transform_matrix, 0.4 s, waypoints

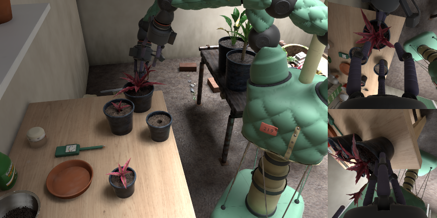R 286 -618 96, 54 18 -83, -58 -63 -51, 15. L 301 -524 242, 1 -32 -95, -99 12 -5, 62. Camera 1054 93 741, -63 -47 -61, -59 81 -1
right matrix: 0.613 -0.580 0.536 0.286 -0.754 -0.633 0.177 -0.618 0.237 -0.513 -0.825 0.096; gripper: 0.015
left matrix: -0.127 -0.992 0.011 0.301 -0.939 0.116 -0.324 -0.524 0.321 -0.052 -0.946 0.242; gripper: 0.062

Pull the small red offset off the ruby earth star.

right matrix: 0.613 -0.575 0.541 0.286 -0.754 -0.631 0.184 -0.617 0.236 -0.521 -0.821 0.095; gripper: 0.011
left matrix: -0.078 -0.997 -0.001 0.301 -0.942 0.074 -0.328 -0.547 0.327 -0.025 -0.945 0.183
